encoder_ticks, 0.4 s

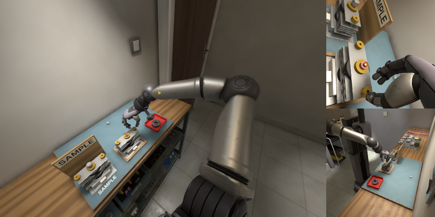R joints 153 58 19 109 136 39 143, 476 -204 145, 0 0 -100, 63 78 -1, 22, tips 11 23 104, 20 56 105, 6 58 105, -8 36 48. Torso joints 765. Base. Camera 110 -59 585, 54 -51 -67, -69 -73 0
3789,2712,2268,3285,3596,2495,3681,22,11,23,104,20,56,105,6,58,105,-8,36,48,765,0,0,2048

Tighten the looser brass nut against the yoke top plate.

3537,2652,2540,3040,3771,2889,3137,28,12,19,104,20,59,105,6,59,105,-8,34,55,765,0,0,2048
